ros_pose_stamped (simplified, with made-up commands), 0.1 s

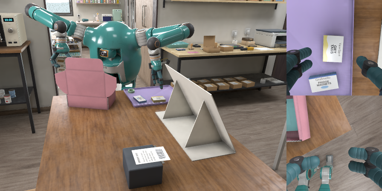R 450 -205 174, 14 0 -99, -1 -100 0, 42, tips 0 -30 129, 12 29 131, -12 29 130. L 450 375 111, -6 17 -98, 93 36 1, 74, tips 0 46 145, 12 -45 146, -12 -45 147. Base. Camera 1697 445 545, -92 -12 -38, -13 99 2
right_pose: {position: {x: 0.4501, y: -0.2054, z: 0.1739}, orientation: {x: -0.997, y: 0.007, z: -0.071, w: 0.001}}
right_gripper: {position: 0.0419}
right_thumb: {thumb_x: 0.0000, thumb_y: -0.0303, thumb_z: 0.1295}
right_index: {index_x: 0.0115, index_y: 0.0286, index_z: 0.1308}
right_middle: {middle_x: -0.0115, middle_y: 0.0287, middle_z: 0.1303}
left_pose: {position: {x: 0.4497, y: 0.3748, z: 0.1112}, orientation: {x: -0.561, y: -0.823, z: -0.053, w: 0.071}}
left_gripper: {position: 0.0740}
left_thumb: {thumb_x: 0.0000, thumb_y: 0.0460, thumb_z: 0.1455}
left_index: {index_x: 0.0115, index_y: -0.0450, index_z: 0.1465}
left_middle: {middle_x: -0.0115, middle_y: -0.0451, middle_z: 0.1467}
base: {forward: 0.0000, left: 0.0000, turn_left: 0.000}

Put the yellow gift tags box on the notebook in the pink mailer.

right_pose: {position: {x: 0.4501, y: -0.2053, z: 0.1739}, orientation: {x: -0.997, y: 0.007, z: -0.071, w: 0.001}}
right_gripper: {position: 0.0420}
right_thumb: {thumb_x: 0.0000, thumb_y: -0.0309, thumb_z: 0.1295}
right_index: {index_x: 0.0115, index_y: 0.0289, index_z: 0.1303}
right_middle: {middle_x: -0.0115, middle_y: 0.0288, middle_z: 0.1303}
left_pose: {position: {x: 0.4475, y: 0.3742, z: 0.0701}, orientation: {x: -0.565, y: -0.820, z: -0.052, w: 0.072}}
left_gripper: {position: 0.0670}
left_thumb: {thumb_x: 0.0000, thumb_y: 0.0430, thumb_z: 0.1455}
left_index: {index_x: 0.0115, index_y: -0.0420, index_z: 0.1465}
left_middle: {middle_x: -0.0115, middle_y: -0.0426, middle_z: 0.1467}
base: {forward: 0.0001, left: 0.0001, turn_left: 0.000}
